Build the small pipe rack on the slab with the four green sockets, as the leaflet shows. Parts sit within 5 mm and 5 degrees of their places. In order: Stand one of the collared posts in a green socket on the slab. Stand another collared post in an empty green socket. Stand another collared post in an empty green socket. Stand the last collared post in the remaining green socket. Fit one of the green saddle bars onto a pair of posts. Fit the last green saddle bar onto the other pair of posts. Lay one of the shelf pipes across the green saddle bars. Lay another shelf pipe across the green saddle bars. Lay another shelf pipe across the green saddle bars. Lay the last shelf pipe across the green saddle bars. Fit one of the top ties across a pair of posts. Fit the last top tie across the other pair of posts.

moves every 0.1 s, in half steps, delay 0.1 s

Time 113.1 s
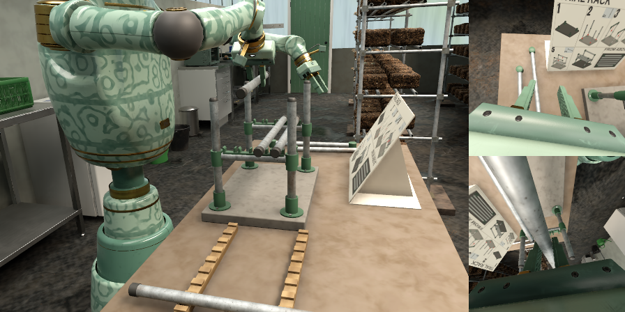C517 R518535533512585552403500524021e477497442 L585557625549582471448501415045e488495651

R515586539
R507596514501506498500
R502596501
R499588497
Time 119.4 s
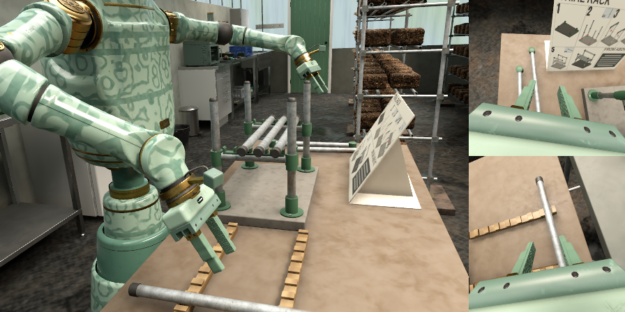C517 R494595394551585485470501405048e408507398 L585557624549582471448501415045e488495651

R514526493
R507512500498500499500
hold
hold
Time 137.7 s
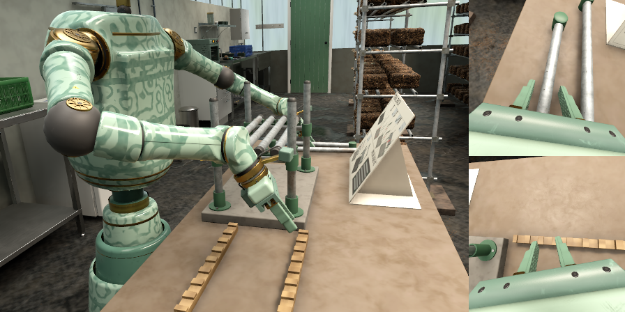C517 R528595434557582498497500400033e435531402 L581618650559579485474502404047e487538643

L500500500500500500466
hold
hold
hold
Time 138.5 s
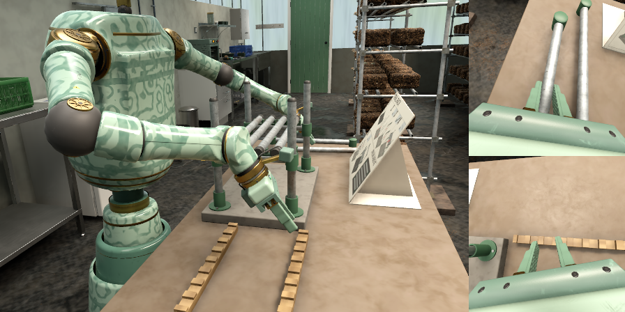C517 R528595434557582498497500400033e435531402 L580611650559580485473502404022e485532647

L501394477498520499500
L504392462498530499500
L504392455500536500500
L504392455500536500500
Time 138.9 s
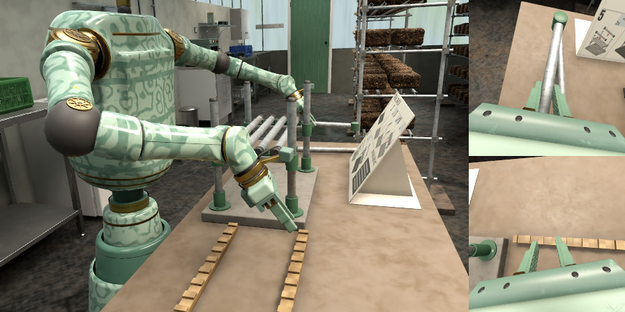C517 R528595434557582498497500400033e435531402 L581589643554580474455501411022e483522652

L504392455499536497500
L504392452499536497500
L500394450498536499500
L498396446498536499500
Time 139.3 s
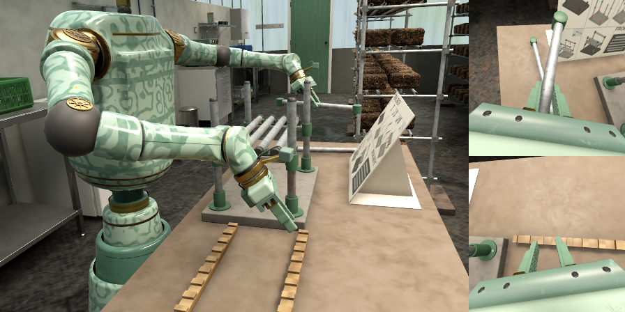C517 R528595434557582498497500400033e435531402 L582568633545580461434501425022e485516652

L494400438498536499500
L488406432498536499500
L482412423498536499500
L477420417498534499500
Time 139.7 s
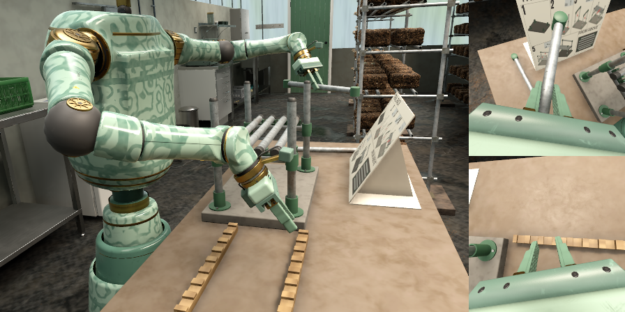C517 R528595434557582498497500400033e435531402 L580549619533580450417500445022e490513649

L470430412498532499500
L464438408498530499500
L460446403498528499500
L457454403497526501500
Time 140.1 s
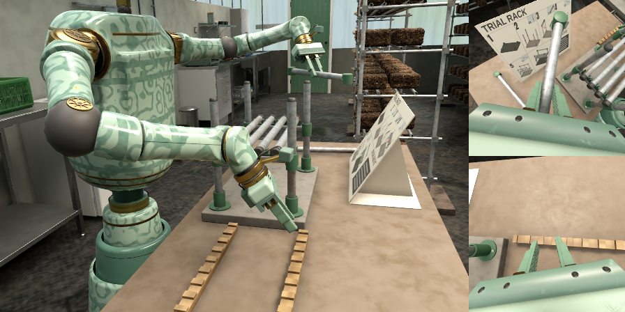C517 R528595434557582498497500400033e435531402 L573537600522580444407500464022e493510647

L455464402497524501500
L452470400498522499500e516492487
L452476400498522499500
L449478400498522499500
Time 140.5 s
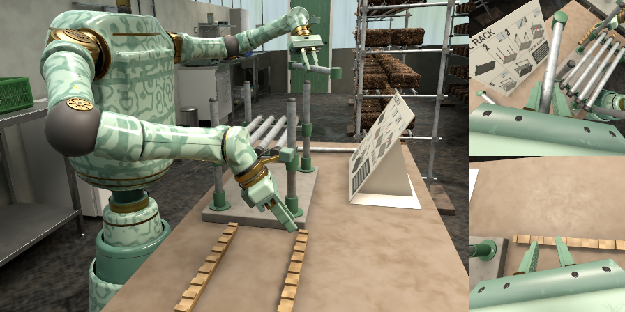C517 R528595434557582498497500400033e435531402 L564531579513579441402500479022e496509644

L452480400499522502500
L455478399499522502500
L456480398500522500500
L458484399498522499500
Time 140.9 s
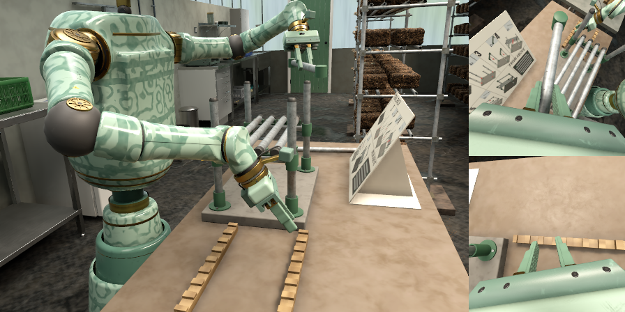C517 R528595434557582498497500400033e435531402 L555527557503580439400500495022e504509636

L461486397498524499500
L467488395498524499500
L475492394500526500500
L483498397500528500500
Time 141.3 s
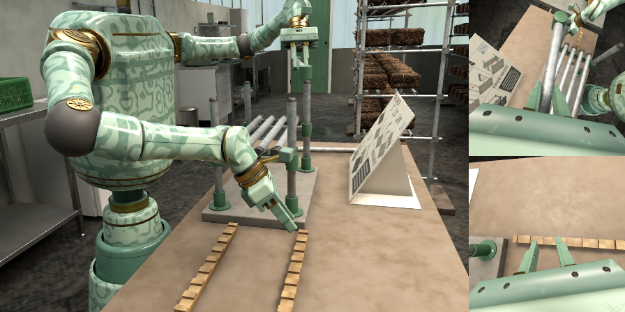C517 R528595434557582498497500400033e435531402 L548526535492579440401500513022e513509622

L487510409498526499500
L491520428498520499500
L495526461
L499526487
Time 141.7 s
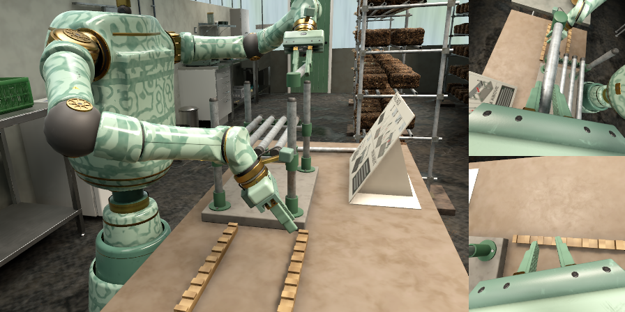C517 R528595434557582498497500400033e435531402 L546530519483579442404500528022e518509609

L499516502
hold
hold
hold
hold
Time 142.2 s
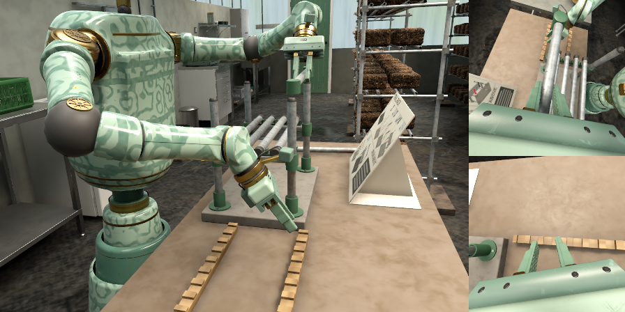C517 R528595434557582498497500400033e435531402 L546532519483579441404500527022e518511609

hold
hold
L498496503
hold
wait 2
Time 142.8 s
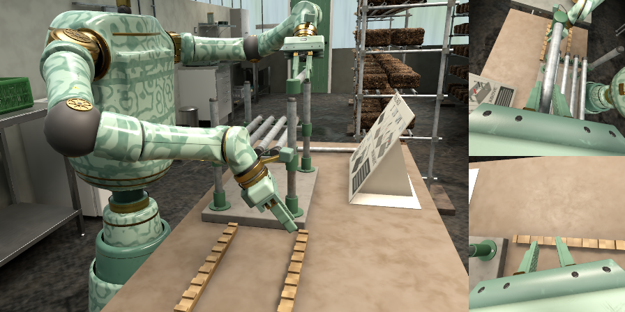C517 R528595434557582498497500400033e435531402 L546532520483579441404500527022e518511609

L497502498499502502500
L495508497
L495510497
L497512498
L497516501
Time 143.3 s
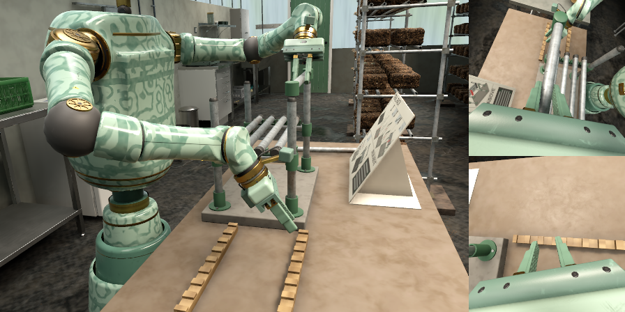C517 R528595434557582498497500400033e435531402 L546534519482579441404499528022e518512609

L497520501
L499522502
L499522502
L500520500
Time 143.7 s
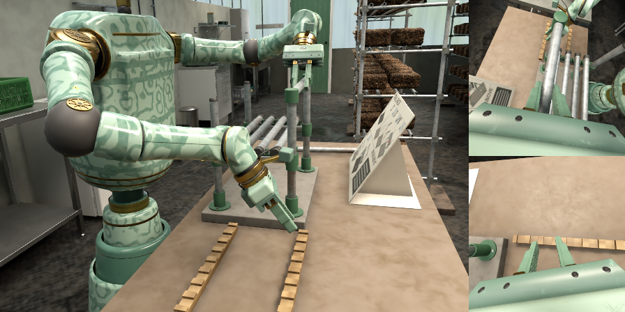C517 R528595434557582498497500400033e435531402 L545539519482579441404499528022e517515610

L500514500
L497508501
hold
hold
